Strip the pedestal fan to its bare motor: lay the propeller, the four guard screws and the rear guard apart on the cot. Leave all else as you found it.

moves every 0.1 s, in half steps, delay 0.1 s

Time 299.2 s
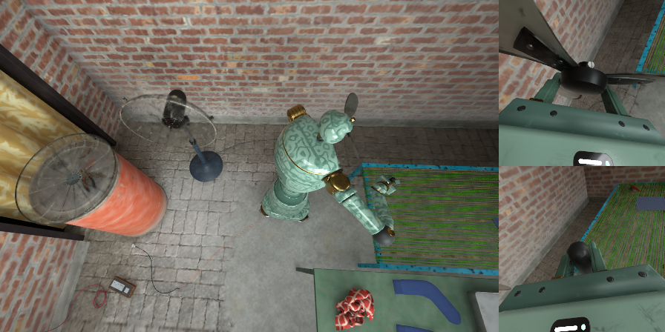C566 R717831365578543545550500413026e653782276 L662838475562551560525559423073e584849484

B532500473
B532500474
B531499475
B530499475
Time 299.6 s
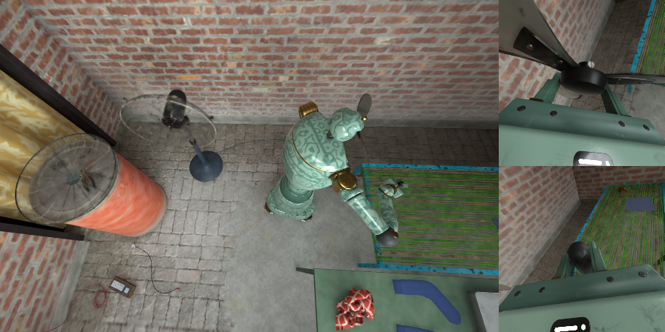C566 R728831359582543539543500410026e657782274 L681838472566551555519559422073e604849487

B530500475
B529500476
B528499477
B527499477
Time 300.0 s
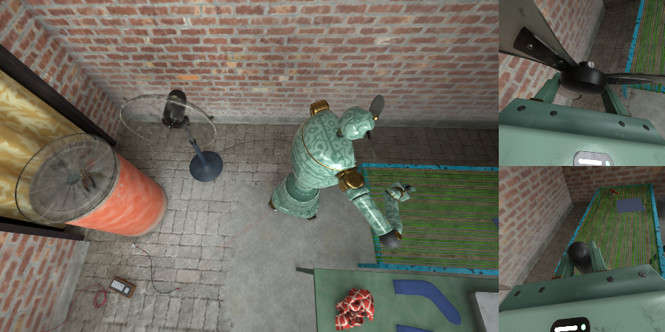C566 R737831351584543533536500407026e660782273 L699838468570551549513559420073e623849489

B526500478
B525500479
B525500480
B524500481
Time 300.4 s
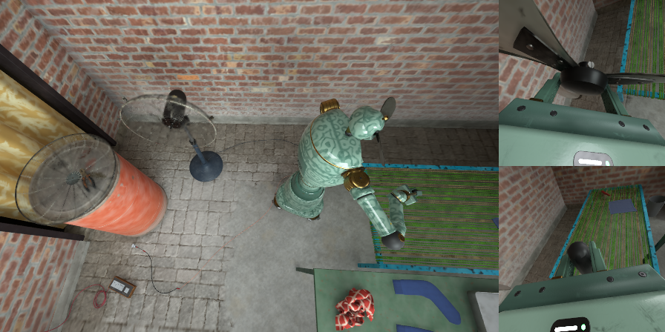C566 R744831344586543527530500405026e662782271 L714838463573551545508559420073e640849489

B523500481
B521500482
B520500483
B519499484
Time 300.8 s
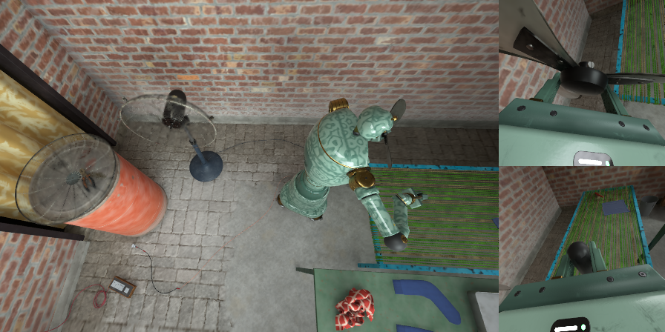C566 R750832339587543523525500403026e664782270 L725838459575551541504559419073e651849489

B519499485
B518500486
B516500486
B515500487
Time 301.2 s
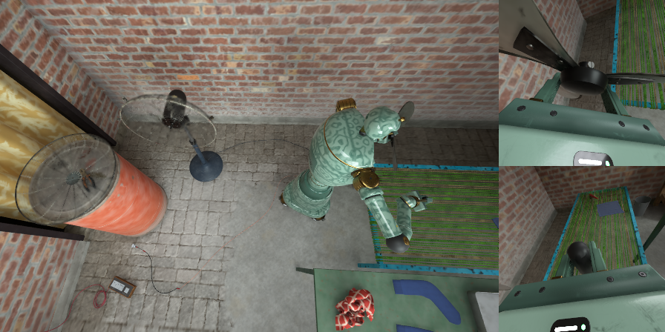C566 R755832334588543519521500402026e666782269 L736838454577551538500559419073e663849487

B514500489
B512500490
B511500490
B510500491
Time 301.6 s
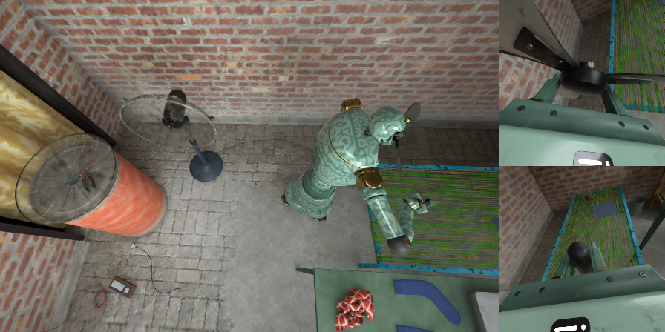C566 R758832329589543516517500402026e667782267 L744838450579551535497559419073e674849486

B509500493
B508500494
B507500495
B505500495
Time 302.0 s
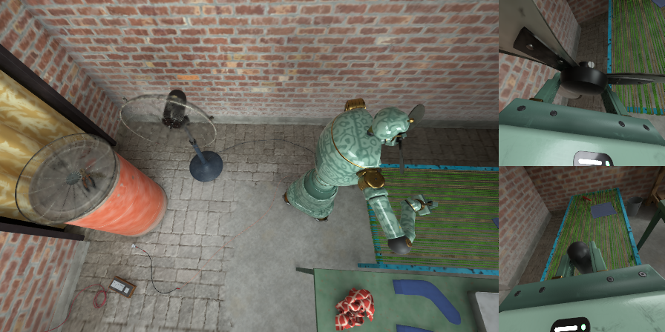C566 R760832327589543514515500401026e668782267 L748838448579551533496559419073e679849485

B504500496
hold
hold
hold
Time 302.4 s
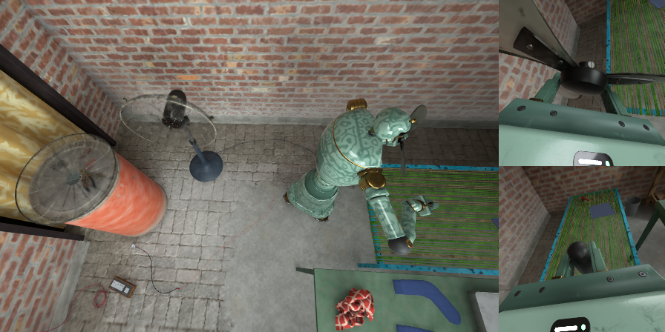C566 R761832326589543513515500401026e668782266 L750838447580551533495559419073e680849485

L497498500
Le509494509
Le521486518
Le530480524
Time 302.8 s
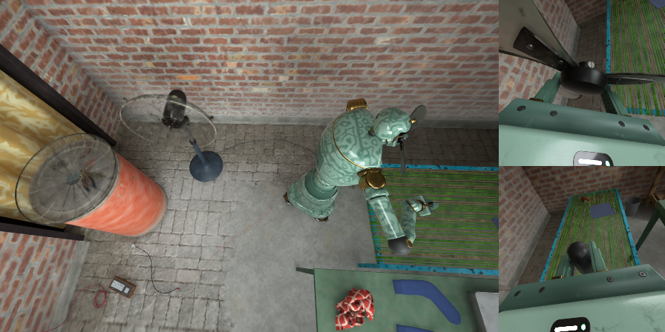C566 R761832326589543513515500401026e668782266 L750838447580551533495559419073e682847487

L501500498498498499500e529480518
L507508493491488491500e519490501
L515514486482478484500
L519518481479476482500
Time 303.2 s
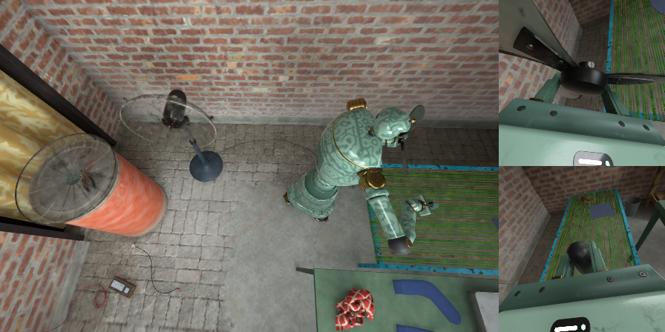C566 R761831326589543513515500401026e668782266 L751840447580549535503555417073e686845489

L519520481479476482500
L519520481479476482500
L519520481479476482500
L517518483479476482500
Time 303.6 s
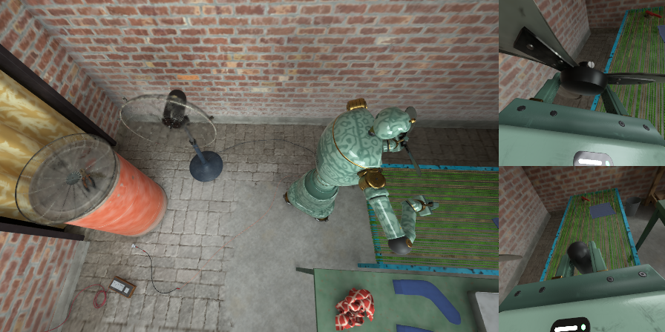C566 R761831326589543513515500401026e668782266 L756845443579545542526538411073e687847482

L517518483479476482500
L517520483479476482500
L517520483480476483500
L516520482480476483500
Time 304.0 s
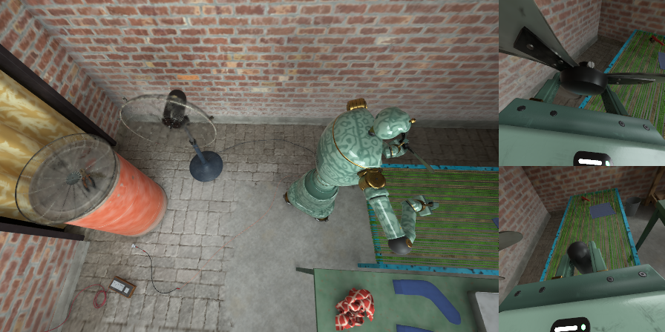C566 R761831326589543513515500401026e668782266 L761850439575542551549516414073e687849471

L517520480479476482500
L517520480479476482500
L517518483479476482500
L517518483479476482500
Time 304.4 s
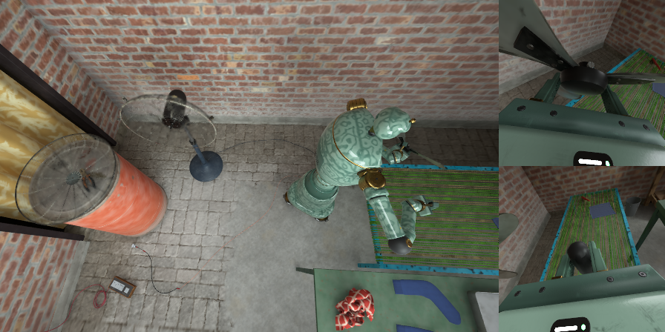C566 R761831326589543513515500401026e668782266 L764855435571541557564497423073e687849464

L516520482479476482500
L516520482480476483500
L517520480480476483500
L517520480479476482500
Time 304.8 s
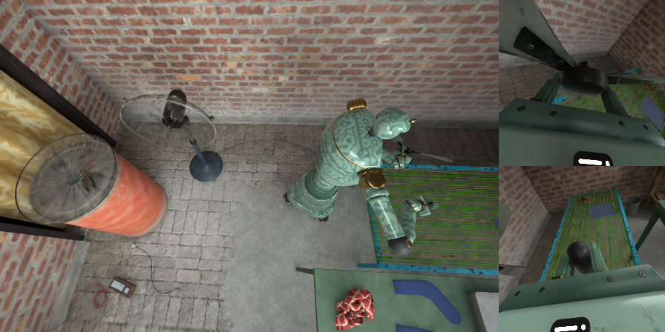C566 R761831326589543513515500401026e668782266 L769861431564542564576473441073e688848451

L516520482479476482500e519482464
L517522483477476484500
L519522481479476485500
L517520480480476483500e524474463
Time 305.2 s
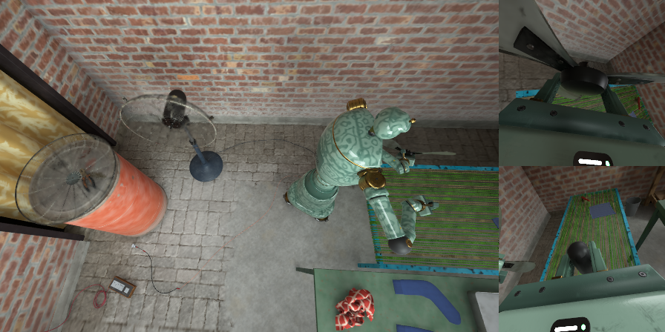C566 R761831326589543513515500401026e668782266 L773866427557545569581454462073e692843442

L515520479479476482500e532470474
L515520483477476484500e534468478
L515520486477476484500e532464476
L515520486479476482500e532462476
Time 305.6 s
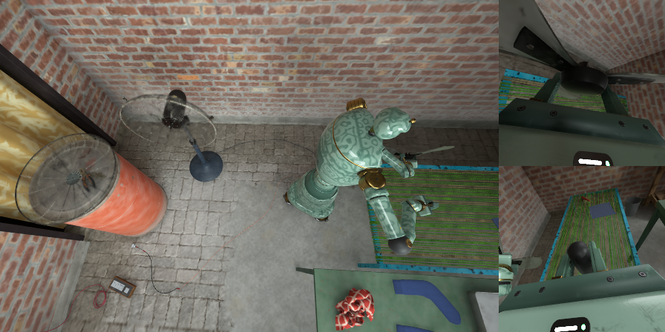C566 R761831326589543513515500401026e668782266 L777871423551549571578439487073e699836436

L514518488479476482500e529462474
L513516492480476483500e527460473
L512518494477476484500e524460473
L512518494476478482500e518466479
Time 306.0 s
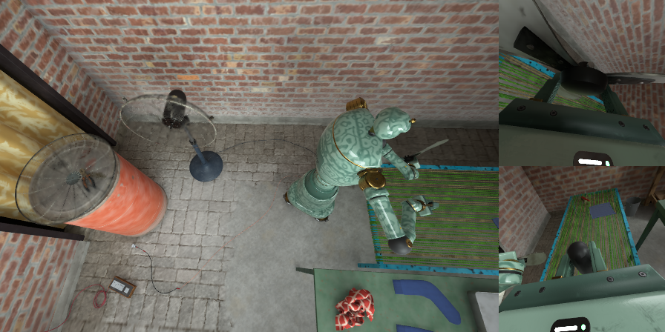C566 R761831326589543513515500401026e668782266 L779876421545553572570429508073e704830432

L510516493475480484500e513476485
L511516495475482484500
L511516495473482483500
L508516499473482483500
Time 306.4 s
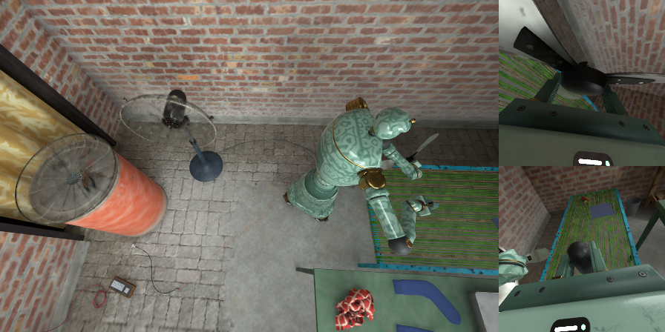C566 R761832326589543513515500401026e668782266 L783881420542563566555425536073e707824428

L507514500473482483500
L508512503473482483500
L506512505472482484500
L506512505473484483500
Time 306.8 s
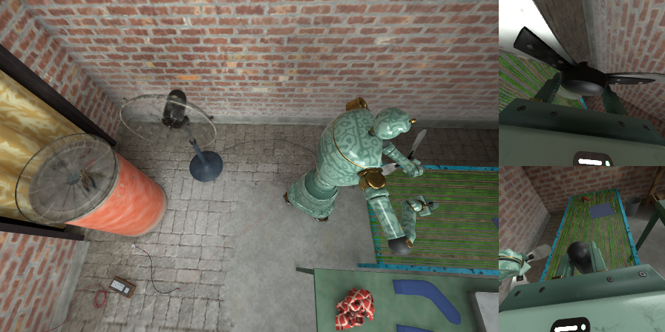C566 R761832326589543513515500401026e668782266 L785884420542571557539429559073e707827433

L506512505473484483500
L506512505473482483500
L506512505473482483500
L506510505473482483500
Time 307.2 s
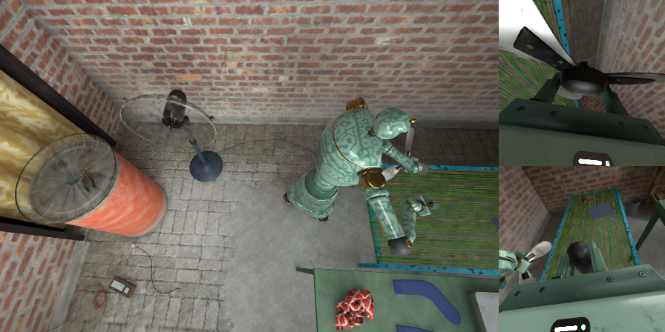C566 R761831326589543513515500401026e668782266 L786887421544575549523438575073e706831437

L505510506473482483500
L507510507475482484500
L506510505475482484500
L506508505473482483500
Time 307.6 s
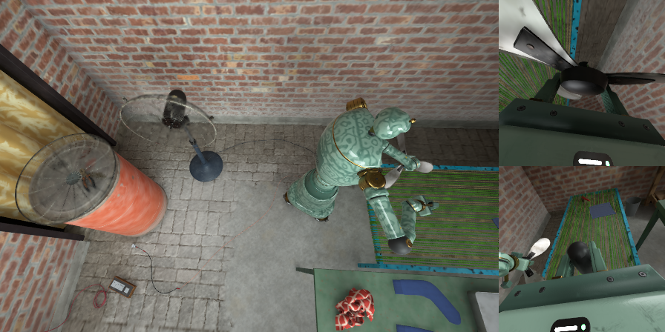C566 R761831326589543513515500401026e668782266 L788890423548578540504453588073e704835442

L506510505473482483500
L508510506473482483500
L508510506473482483500
L508508506473484483500
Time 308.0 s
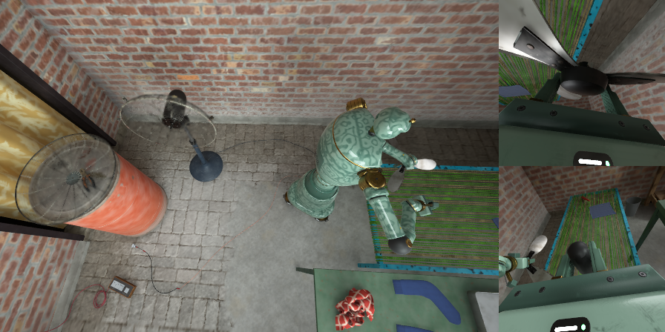C566 R761832326589543513515500401026e668782266 L790893424555579529483476596073e700839447

L507508507473484483500
L506508505473482483500e490512525
L506506505475484484500
L503502502484492491500
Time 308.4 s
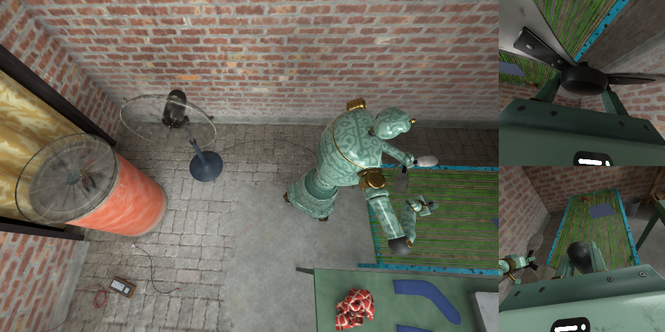C566 R761832326589543513515500401026e668782266 L792895425562576520469499595073e698842452

hold
hold
hold
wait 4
R536498494
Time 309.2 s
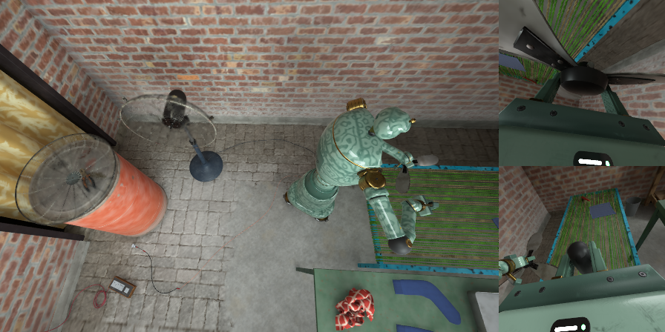C566 R761831326589543513515500401026e668782266 L792895425562576519468502595073e697843453

R575498488
R592500485 L500496500
R584498487
R549496491
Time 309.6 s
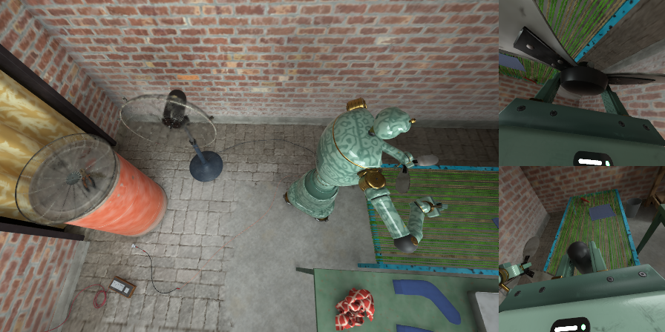C566 R777832323589543514515501401026e680781270 L793895425562576519468502595073e697843453

hold
hold
hold
hold
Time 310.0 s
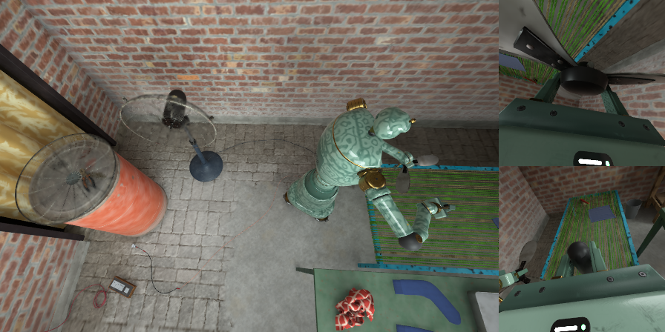C566 R780831322590543513515501401026e681781270 L792895425562576519469502595073e697843453

hold
R499498502
hold
R499500502
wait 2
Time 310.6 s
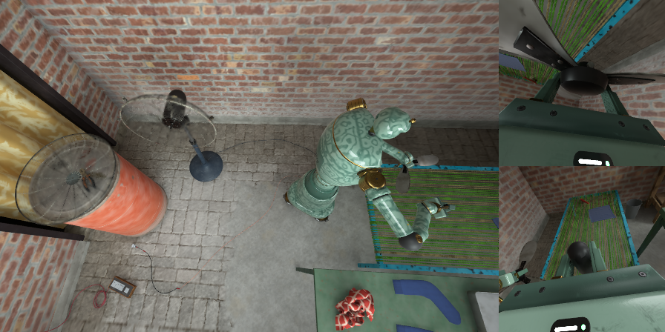C566 R781832323589543513515501401026e681781270 L792895425562576519469502595073e697843453

hold
R499500502 L500500500
R499508502e500512500 L500508500e501510498
R500518500e500528497 L497518500e498524499
R498528499e498540496 L497528500e499536502
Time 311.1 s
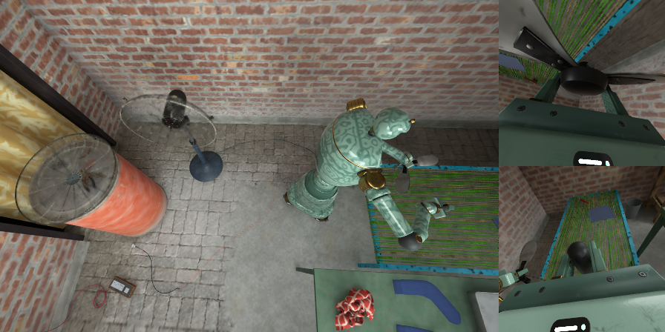C566 R781834323589543513515501401026e681784270 L792898425562576519469502595073e697845452

R498536499500500500500e498548496 L498534499e502542501
R500544500e500554497 L497542500e502546501
R500546500e502554497 L497546500e502546501
R499544502e501550496 L497544500e503546500
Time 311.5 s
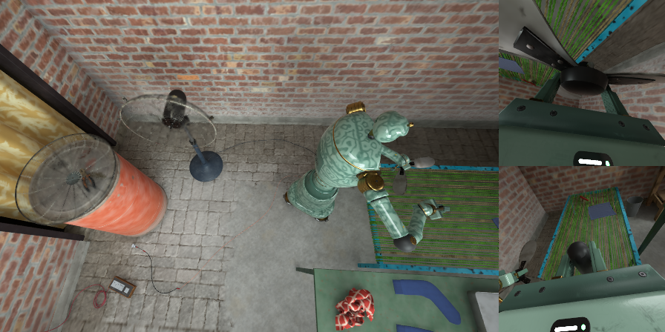C566 R781844323589543513515501401026e681795270 L792907425562576520468502595073e698854453

R497536500500500500500e501546496 L498536499500500500500e502546501
R497536500e501544496 L498534499e502548501
R500538500e501546496 L498536499e502548501
R500540500e502546497 L497540500500500500500e502548501
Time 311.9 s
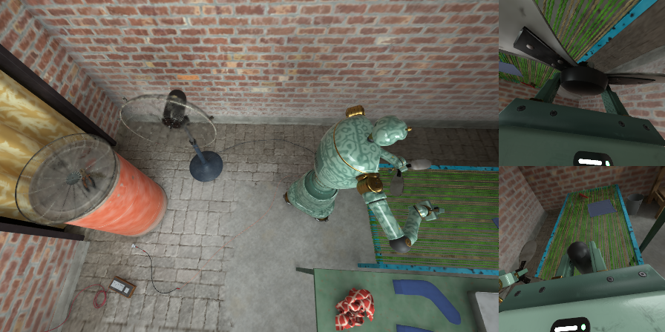C566 R781853323589543513515501401026e681805269 L792916425562576520468501595073e698864453

R499538502e501544496 L499538502e502548501
R497536500e501544496 L499534502e502548501
R498534499e501542496 L498532499500500500500e502548501
R499538502500500500500e502544497 L498538499e502548501
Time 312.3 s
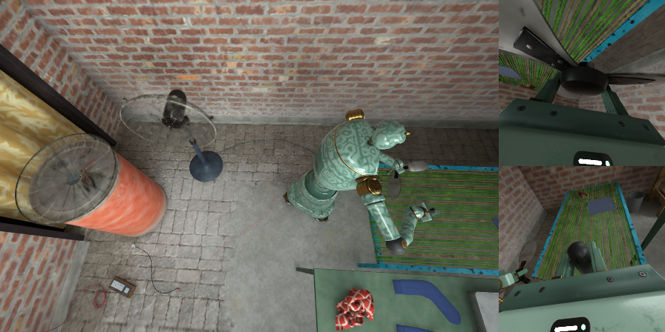C566 R781861322589543513515501401026e682815268 L792925425562576520468501595073e698875454

R499538502e502544497 L500538500e502548501
R498536499e501542496 L499534502e500548503
R498538499e502542497 L497534500e500548503
R499538502e502542497 L498536499e502548501
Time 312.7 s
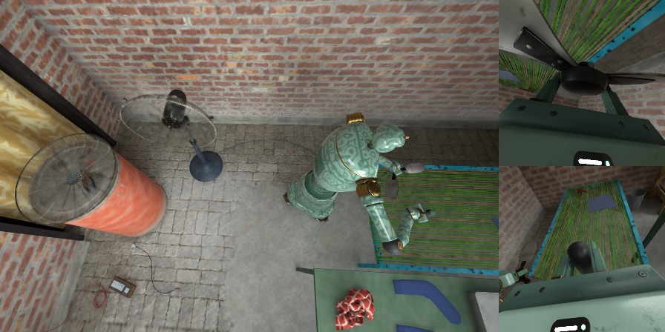C566 R781869322589543513515501401026e682822267 L792933426562576520468501595073e698882454

R499538502e502542497 L500536500e502548501
R497536500e502542497 L500536500e502548501
R498536499e502542497 L497536500e500548503
R499538502e502542497 L497536500e500548503
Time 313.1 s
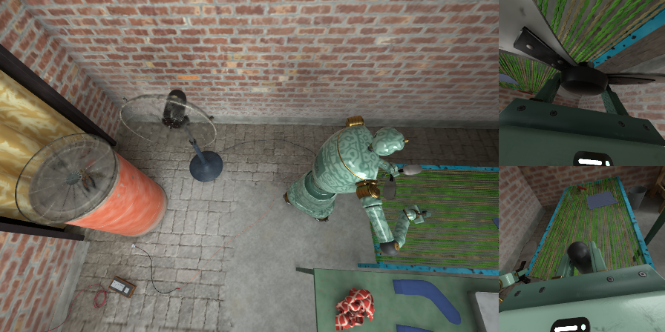C566 R781878323589543513515501401026e683831267 L792941425562576520468501595073e698893455

R499536502e502540497 L500536500e502548501
R497536500e502540497 L500534500e502548501
R497536500e502540497 L498534499e500548500
R498532499e502538497 L498532499e500548500
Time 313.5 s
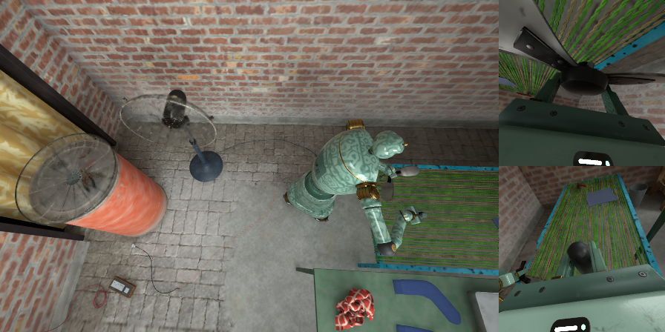C566 R781887323589543513515501401026e683842266 L792951425562576520468501595073e699906455

R497526500e501536496 L500526500e500548500
R497518500e500528497 L500514500e500542500
R499506502500500497500e500516497 L500504500e500524500
Re498506499
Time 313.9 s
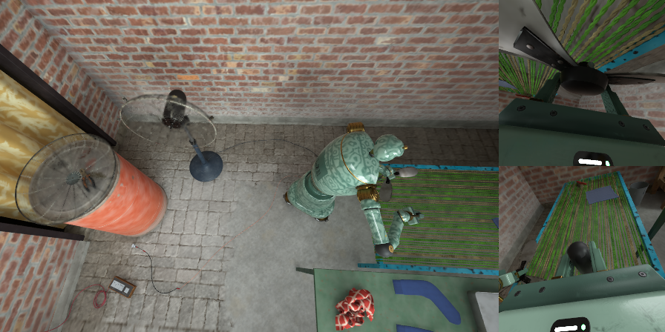C566 R781892323589543513515500401026e683848265 L793955426562576520468501595073e699914455

L498496499498500499500
hold
hold
hold
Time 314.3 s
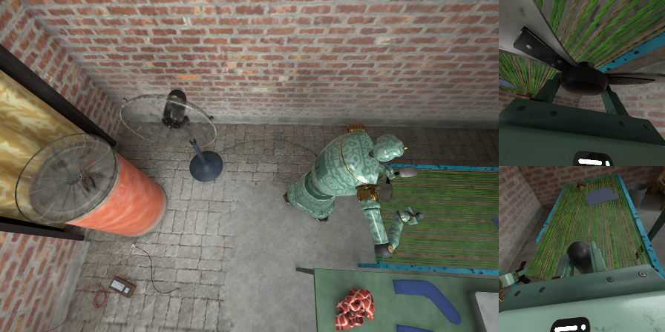C566 R781892323590542513515500401026e683848265 L793955425562576520468502595073e699914455

L499530502
L499562502
L499576502501500498500
L498572499
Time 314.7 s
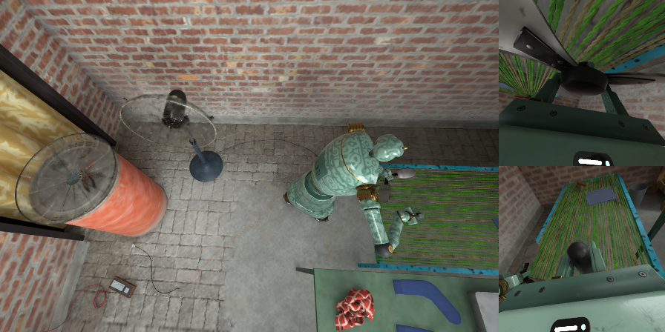C566 R781892323589543513515500401026e683848265 L793964426562576520468502595073e699914456

L498556499
L497540500
L497532500
L497526500
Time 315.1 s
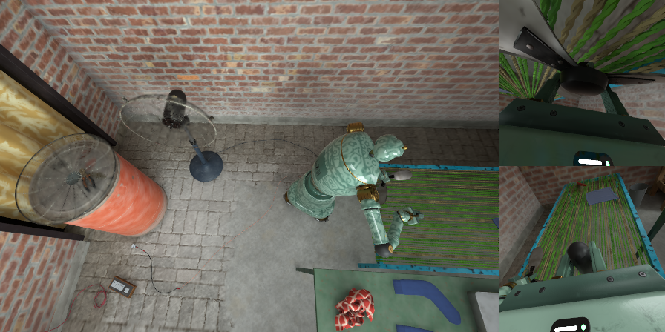C566 R781892323590543513515500401026e683848265 L793977426563575520468501595073e702913455

L500514500e512496501
R497498500 L498504499502500501500
L497498500
hold
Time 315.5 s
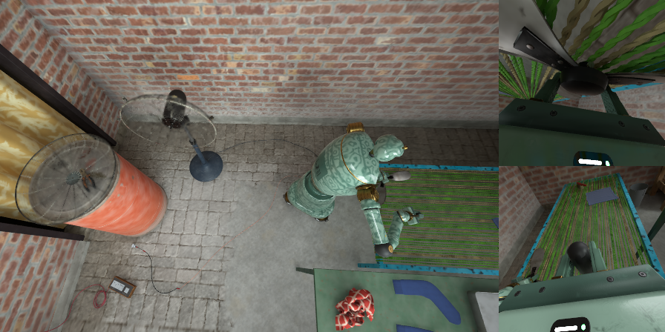C566 R781892323590543513515500401026e683848265 L793979425562576520468501595073e704912454

hold
L499502502
L499508502
hold
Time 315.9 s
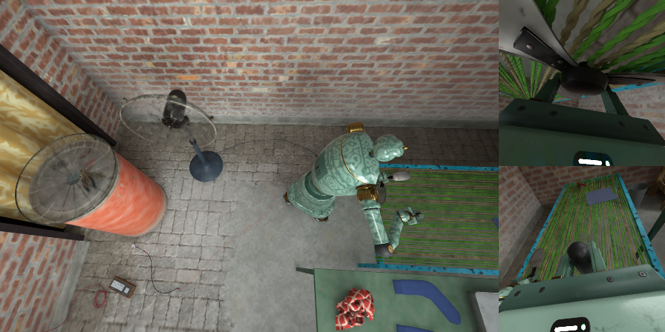C566 R781892323590543513515500401026e683848265 L793980426562575521468501595073e704912454

L498502499
hold
hold
L498504499
L498506499
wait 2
L498504499497500500522
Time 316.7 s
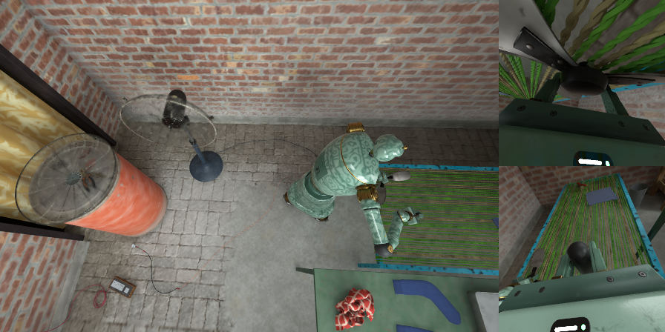C566 R780892323590542513515500401026e683848265 L793980426562575521468500595073e704912454

L498500499
L499498502500500500500
hold
hold
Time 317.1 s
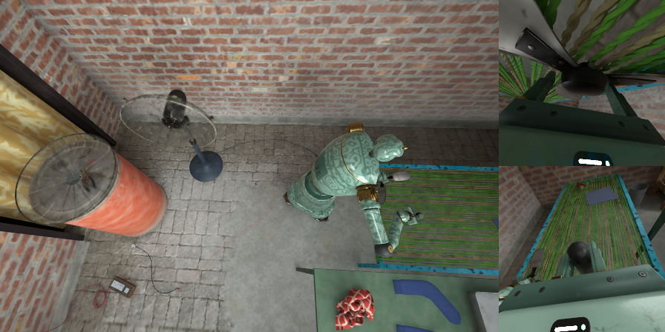C566 R780892323590543513515500401026e683848265 L793980425562576520468501595095e704912454

L500496500
L497482500
L494466498
L494458498
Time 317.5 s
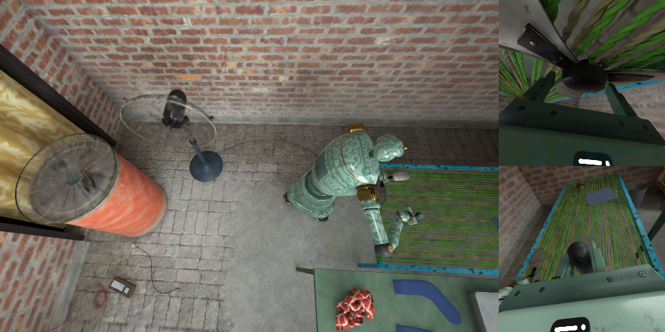C566 R781892323590542513515500401026e683848265 L792976425562576520468501595095e702913455

L494456498
L494446498
L494434498e484506505
L495422496e486504502
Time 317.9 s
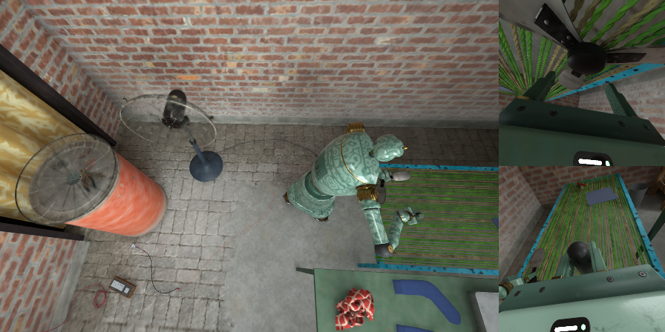C566 R781892323590543513515500401026e683848265 L791964425562576520468501595095e698914456

L494414498e488504493
L495408496
L497414498500500500500
L497448500
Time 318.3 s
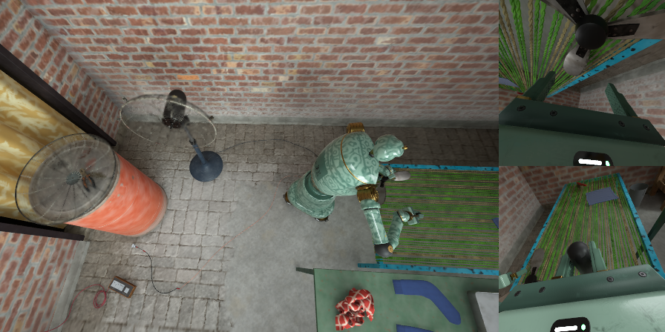C566 R781892323590543513515500401026e683848265 L790948424562576520468501595095e696915454

L499480502
hold
hold
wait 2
L500500500
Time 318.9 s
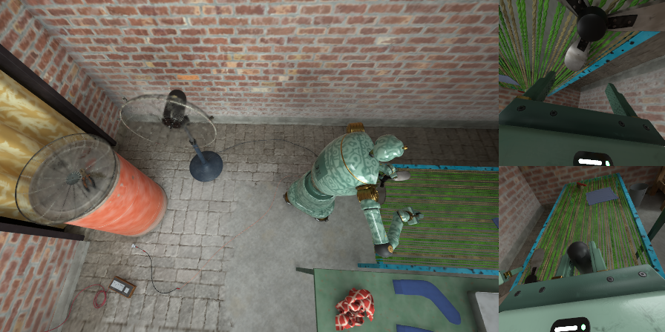C566 R781892323590543513515500401026e683848265 L790944425562576520468501595095e696915452

L501502498
hold
hold
hold
R500496500 L499496502
